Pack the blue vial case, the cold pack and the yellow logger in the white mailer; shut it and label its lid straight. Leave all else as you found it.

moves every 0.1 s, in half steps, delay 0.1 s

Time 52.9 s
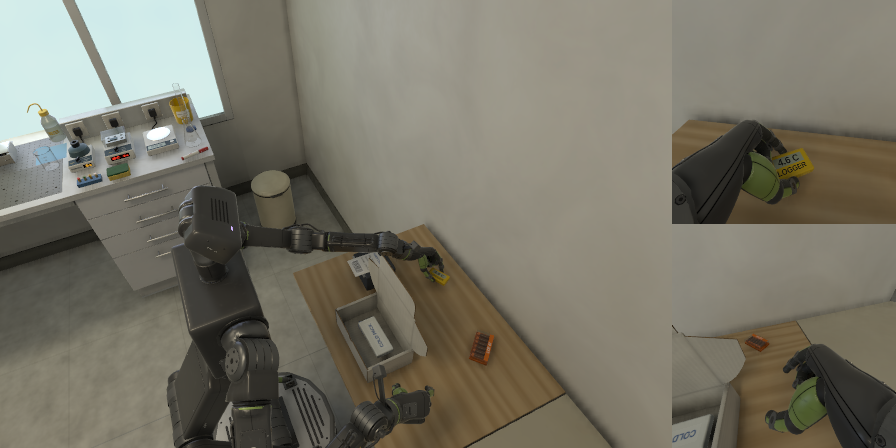C545 R533773372507575566599500489041t515509624i515585626m506543574r490540566l479539560e447748293 L568790480546576454429500429022t515479625i515429625m506455563r490458557l478458551e454761497

L403446526500508500500t502479495i503520495r500499499
L403446526500508500500t502477494i504523494e432504570
L402450521500510502500t502474492i504525492
L401454519500510502500t503471491i504528491
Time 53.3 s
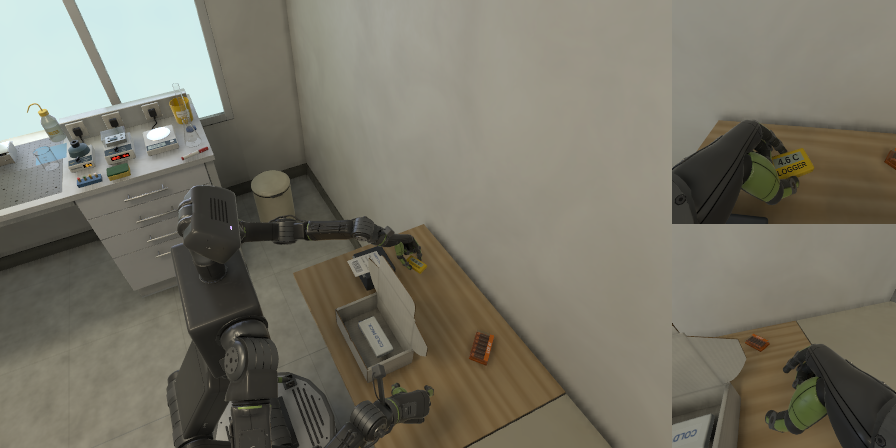C545 R533773372507574566599500489041t515509624i515585626m506543574r490540566l479539560e447748293 L548779485544576452426501433021t515478624i516429625m506455563r490457556l478458551e438765511

L396460514500510500500
L393466507500510500500
L391474500500510502500
L390482494500510502500e415484543
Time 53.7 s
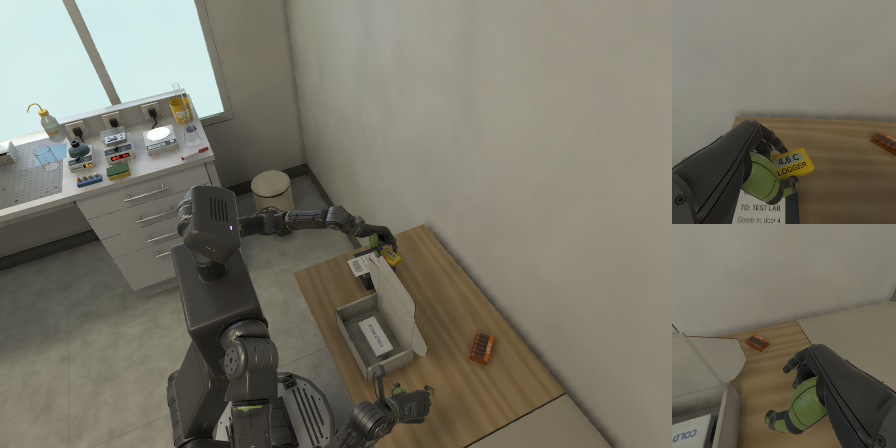C545 R533773372507575566599500489041t515509624i515585626m506543574r490540566l479539560e447748293 L525772487541576450421501438021t516477624i516429625m506455563r490457556l478458551e422765523

L390490488500512500500
L394494478500512500500
L404498456500512502500
L423498434500512502500
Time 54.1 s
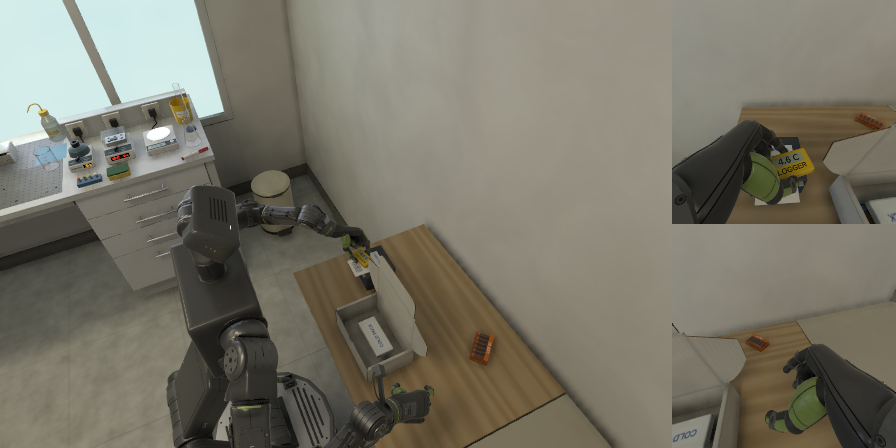C545 R532773372507575566599500489041t515509624i515585626m506543574r490540566l479539560e447747293 L500770482536577447416501445021t516477624i516429625m506455563r490457556l478458551e401762531

L460502412500512502500
L496506398500512502500t503475493i502525492r500499500
L522506394500510500500t503478494i502522493
L534508395500510500500t502487497i501514497m500500499e589540437
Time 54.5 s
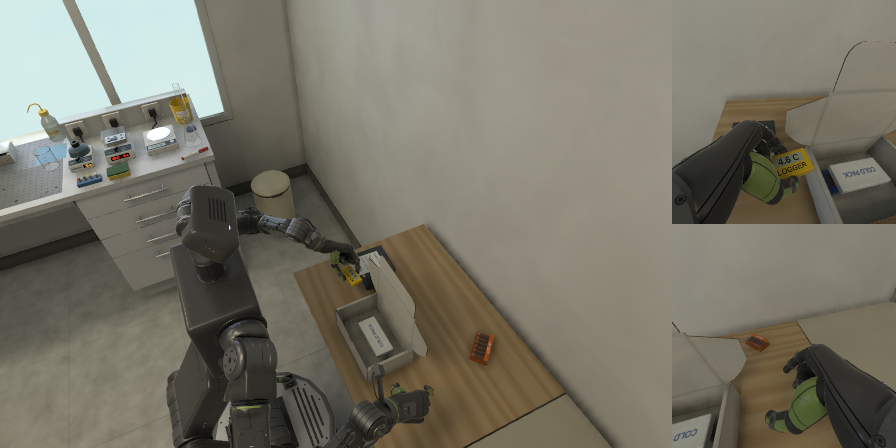C545 R532773372507575566599500489041t515509624i515585626m506543574r490540566l479539560e447747293 L496771464531577444413500451021t516478624i515429625m506455563r490457556l478458551e405767527

L537508398500508500500i501513497e589532431
L537510400502506500500e583526428
L540514403500506500500e574522425
L545522408500506500500t500486497i502514497m500500501e563516427
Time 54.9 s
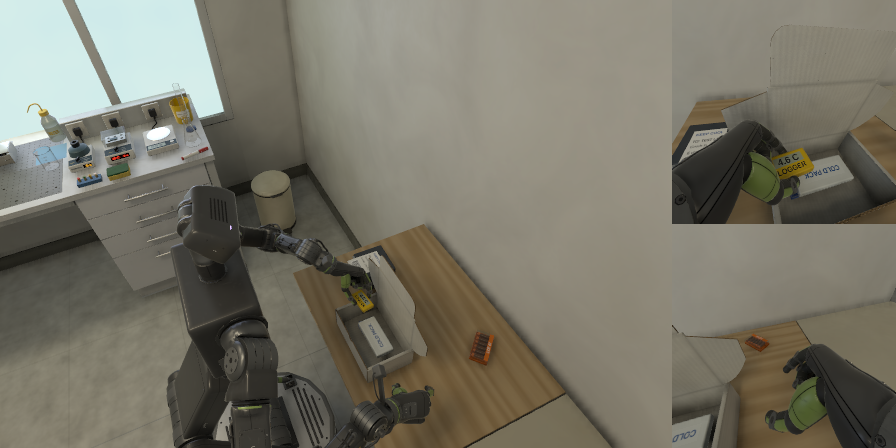C545 R533773372507575566599500489041t515509624i515585626m506543574r490540566l479539560e447747293 L505774442528578443410500456021t517478624i514428625m506455562r490457556l478458551e424775512

L544536420500506500500e545514435
L537548433t500483496i503517496e526516445
L519558464500502500500t501480495i503520495
L505558489t502477494i504523493
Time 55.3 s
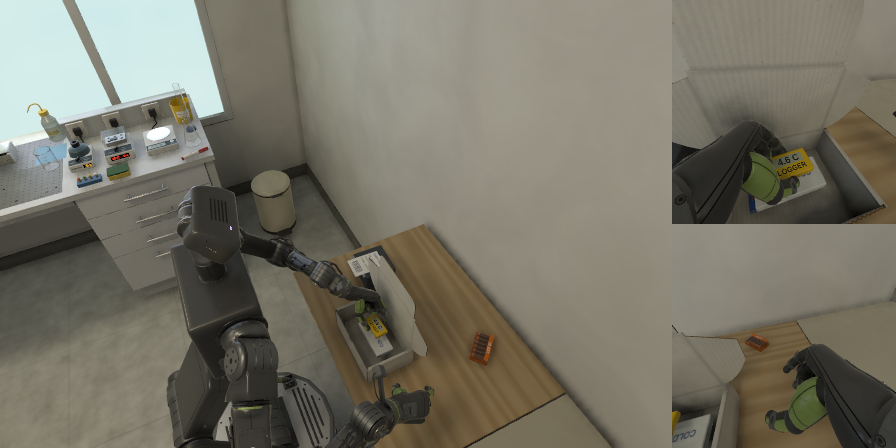C545 R533773372507575566599500489041t515509624i515585626m506543574r490540566l479539560e447747293 L514783425525578443409500459021t516478624i515429625m506455563r490457556l478458551e434778498

L497546503t502474493i504525492
L497532503t501483496i503517496
L498514501t500494499i500506499
Lt500501500i499499500
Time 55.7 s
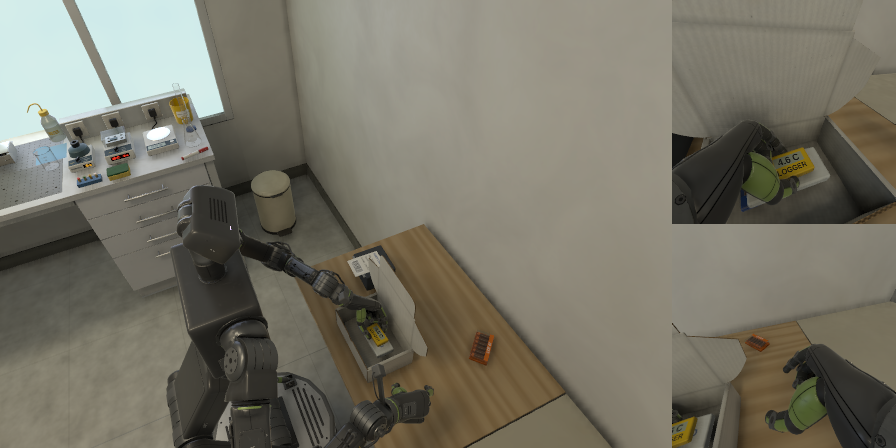C545 R532773372507575566599500489041t515509624i515585626m506543574r490540566l479539560e447748293 L514791425526578442408500460021t516478624i515429625m506455563r490457556l478458551e430781496

Lt500503500i499496500
Lt500504500i499494500
Lt499504500i500493500m500501505r500502503l500501504
Lt499504500i500493501m500502507r500501503l500501503
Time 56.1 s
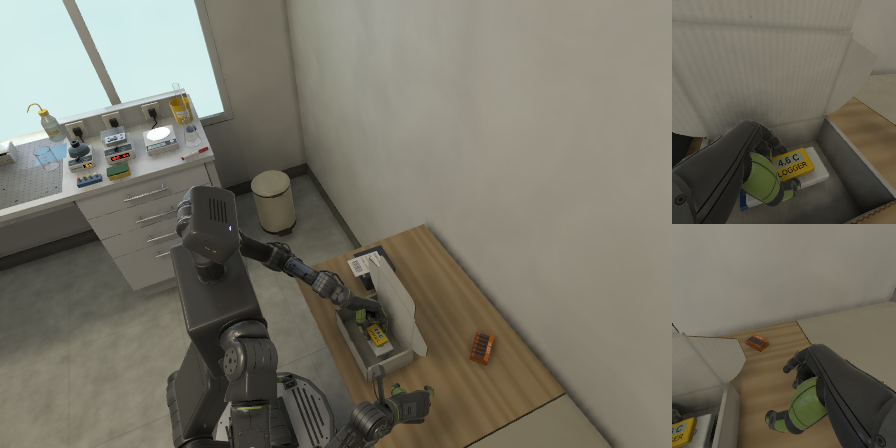C545 R532773372507575566599500489041t515509624i515585626m506543574r490540566l479539560e447748293 L514791425526578442408501460026t516482624i515427625m506455563r490457556l478458551e430781496

L499502504t499504500i500491501m500501507r500502506l501502505
L499484504i500497500m500500506l500500503
L498468501t499503500l500500503
L498452501i500501500m500500503r500500502l500500503
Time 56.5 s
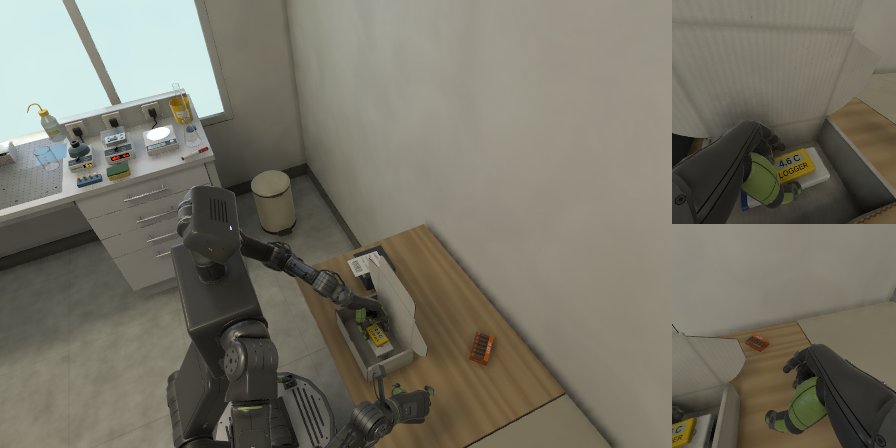C545 R533773372507575566599500489041t515509624i515585626m506543574r490540566l479539560e447748293 L514790425525578443409500459034t515486624i515419625m506457572r490459562l478460556e430781496

L498444501r500500502l500500502e526482502
L498450501t500499500r500500502e526482502
L498462500t500499500r500500502l501500501e521488499
L498480501
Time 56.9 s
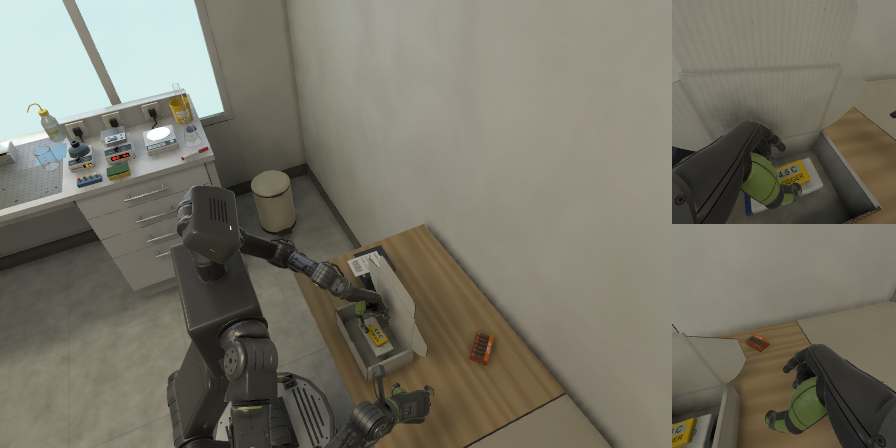C545 R533773372507575566599500489041t515509624i515585626m506543574r490540566l479539560e447747293 L514779425525578443409500459034t515487624i515419626m506457574r490459565l478460558e436777496

L498490501
Ll500501501
hold
hold
B494496500
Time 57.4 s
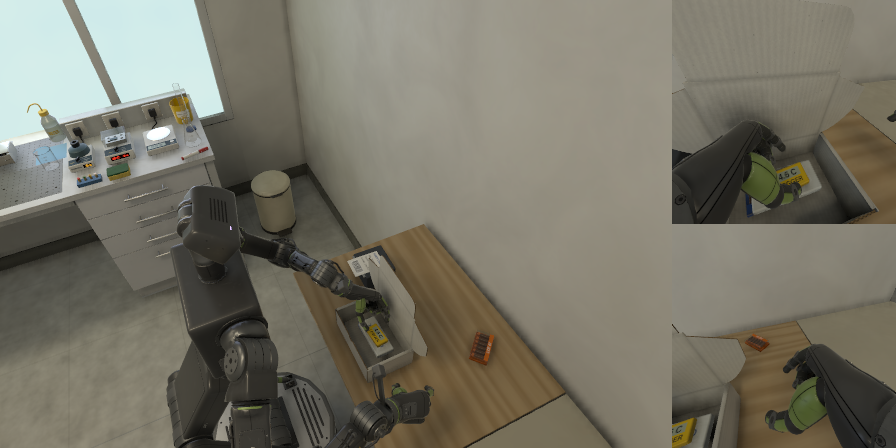C545 R533773372507575566599500489041t515509624i515585626m506543574r490540566l479539560e447747293 L514778425525578443409500459034t515487624i515419626m506457574r490459566l479461560e436777496

B485489500
B473481501
B464474501
B456469502
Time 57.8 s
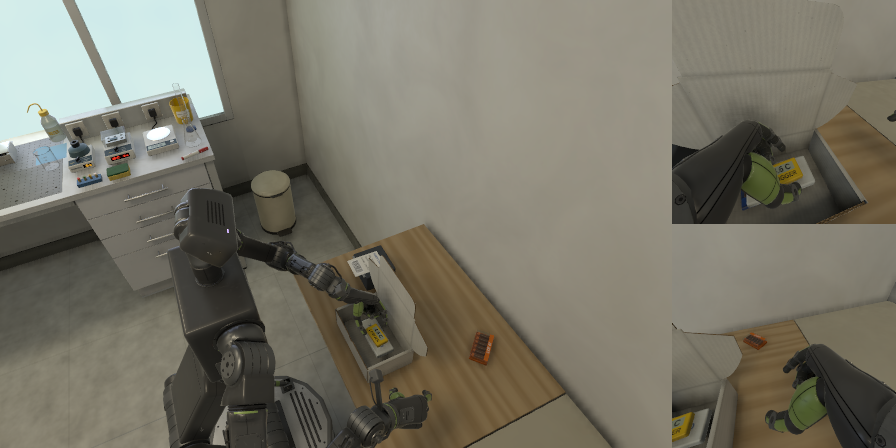C545 R530773367507575566599500489041t515509624i515585626m506543574r490540566l479539560e443748287 L511778420525578442409499459034t515487624i515419626m506457574r490459566l478461560e433777490

B451466502
B449464502
B449464502
B452466502
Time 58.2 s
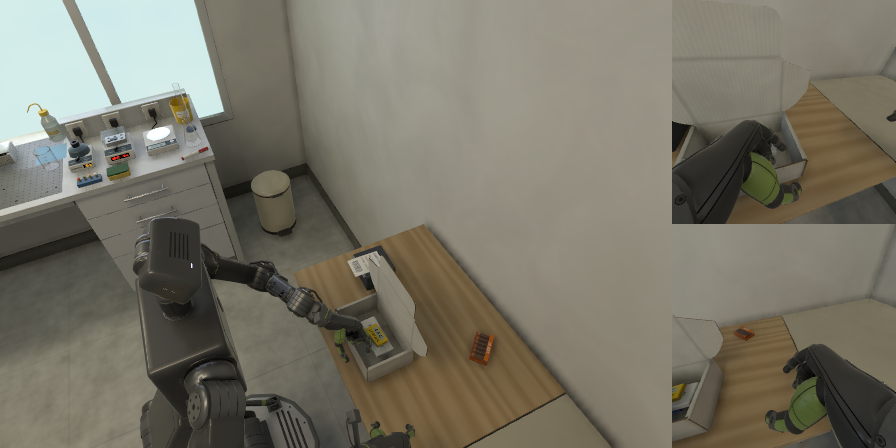C545 R514773342507574566599500490041t515509624i515585626m506543574r490540566l479539560e428748260 L495778395526578443409500459034t515487624i515419626m506457574r490459566l478461560e416777463

B457470501
B464475501
B473481501
B484489501
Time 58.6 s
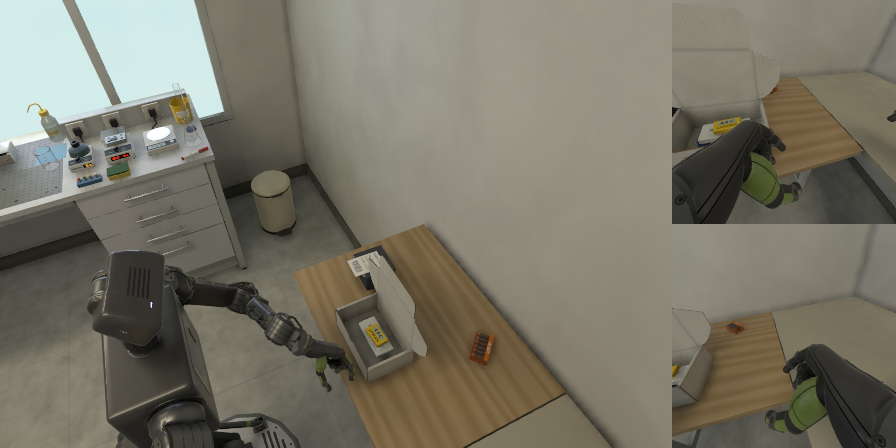C545 R504773325507574567600500490041t515509624i515585626m506543574r490540566l479539560e420747246 L485778378526578443409500459034t515487624i515419626m506457574r490459566l478461560e407777450

hold
hold
hold
hold
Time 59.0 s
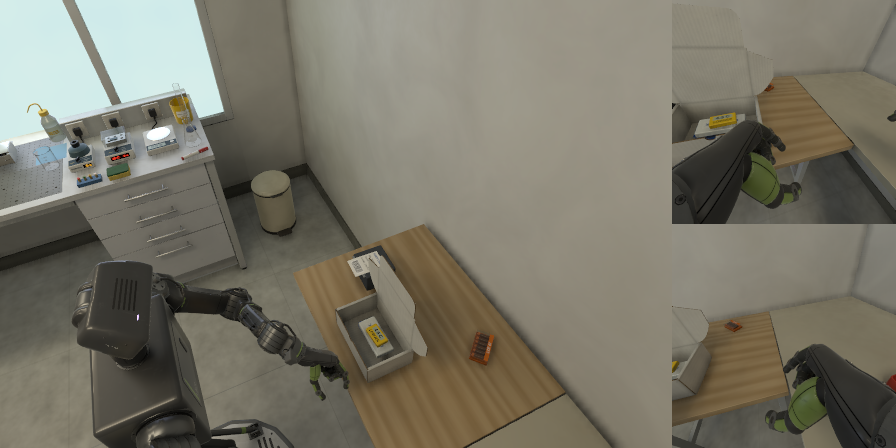C545 R502773323506575566600500491041t515509624i515585626m506543574r490540566l479539560e418747242 L483778376526578443409500458033t515487624i515419626m506457574r490459566l478461560e404777446

hold
hold
hold
hold
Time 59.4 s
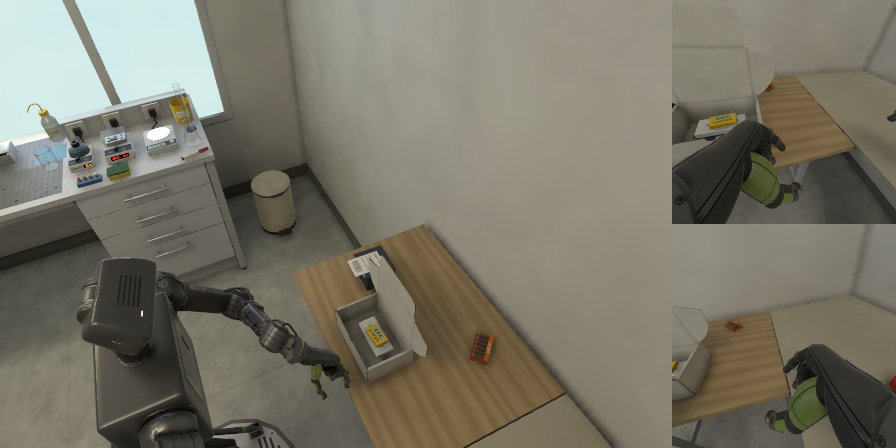C545 R502773322506575566600500491041t515509624i515585626m506543574r490540566l479539560e418748242 L483778375526578443409500458033t515487624i515419626m506457574r490459566l478461560e404777445

hold
R510482519504502501500t500508500i500492500 L502486525499502498500t500492500i500508500
R522464537508506502500t500512500i500488500 L504474549495502495500t500488500i500512500
R530448553512506503500t500511500i500488500 L510464573493502494500t500489500i500512500
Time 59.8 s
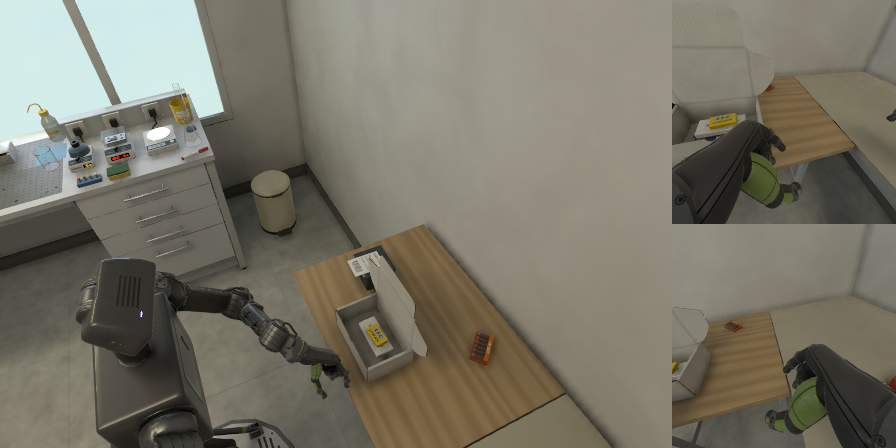C545 R503772324506574567599501490038t515510624i515583626m506543574r490540566l479539560e419747242 L483777377526578443409500459031t515485624i515421626m506457574r490459566l478461560e404777447

R533436564516502502500t500510500i500488500 L513458588491504494500t500497500i500506500
R536434569518496501500t500509500i500494500 L514456590492504492500t500497500i500504500
R534440569518490501500t501500500i500498499 L513458588492504492500t500500499i500503499e472468561
R529454555514490502500t501505499i501491498m500500499r500500499l500500499e564420508 L509466570493502494500t500491498i501511497m500500499r500500499l500500499
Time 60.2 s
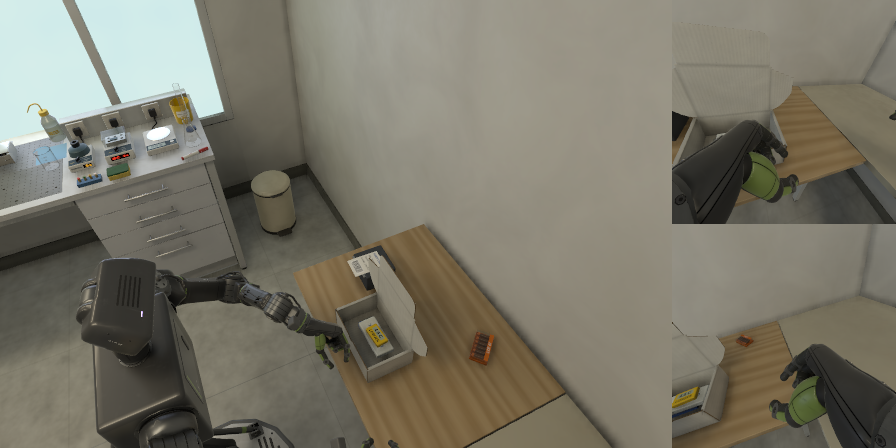C545 R511760337506566575599503489017t515524624i515568626m506543574r490540566l479539560e436738244 L486769394528573438408503461016t515476624i515432626m506457574r490459566l478461560e398772459

R524466537510492501500t500502500i500498500m500500501r500499500l501500500e542474515 L505472551493502494500t500498500i500504499m500499500r500501500
R520474528511492499500t501508499i501493499m500500499r500500499l500500499e526536521 L504478540495502495500t500491498i501509498m500500498r500500499l501500498
R519478530509490498500t499501501i499503501m500500501r500500501l500500501e527566532 L504480540497502497500t499502501i499494501m500500501r500500501l501500500
R524474541509486498500e539574547 L507476551495502497500
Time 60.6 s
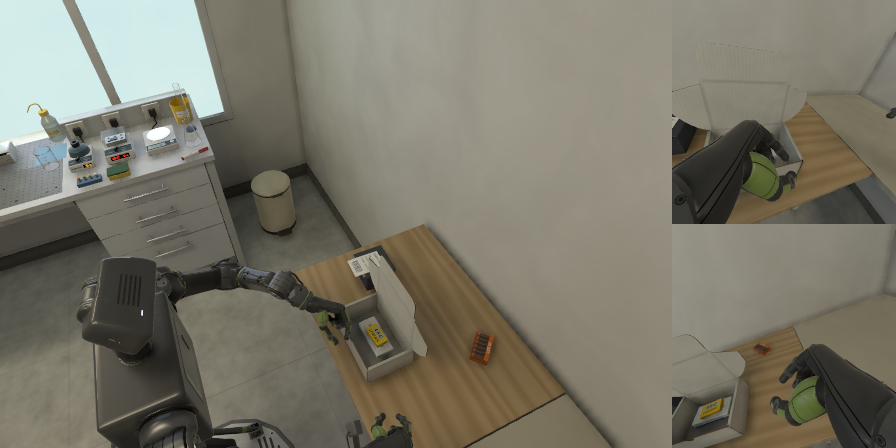C545 R517752347500559581600505497009t516529624i516563625m506543574r490540566l479539559e448735248 L488762407530569434407505463005t515468623i516441624m506457573r490460565l479461558e394766468

R536464561513480497500e555572566 L513468571491502494500l500500501
R542458577516476496500t500499500e567564583 L515462588490502491500t500502501i500497501
R545454584516474494500 L515458595490504489500
R542456585516472494500 L515456593488504489500
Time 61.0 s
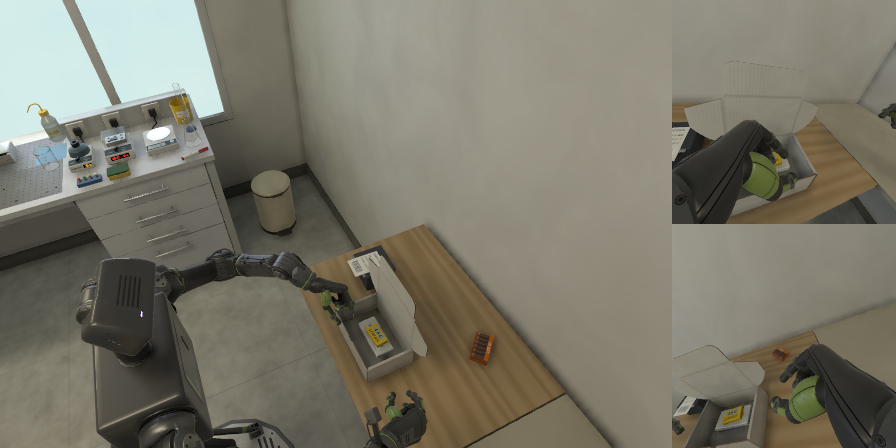C545 R524746358490552585599503510012t515528625i515566626m506543575r490540567l479539560e458747260 L491756420532564430407507464012t514472624i515434625m506457574r490460566l479461559e390762474

R538460584517472492500 L516456589488504489500
R536464586515472489500 L519456587488504489500
R533470589516472487500 L523456588486506488500
R532474593518472488500 L527456587485506488500
